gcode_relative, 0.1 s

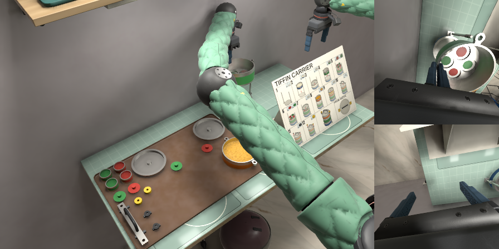R 733 -520 240, 0 0 -100, 1 100 0, 110. L 930 -165 223, -8 1 -100, -99 9 8, 5. Base. Camera 65 690 946, 61 -42 -67, -62 -78 -8

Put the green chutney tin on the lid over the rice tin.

T2 G91 G1 X0.2 Y0.0 Z-6.6 A0.0 B0.0 C0.0 S0.0
